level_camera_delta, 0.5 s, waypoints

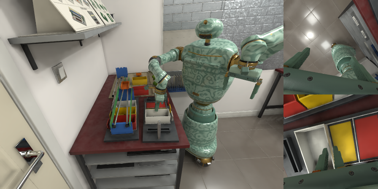R 63 515 702, -17 98 0, 4 1 100, 15. L 448 343 571, -1 100 0, -62 0 78, 110. Base. Camera 592, -3 50 87, 100 6 0

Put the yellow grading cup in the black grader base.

R479459599501498500500 L500500500 B500500500
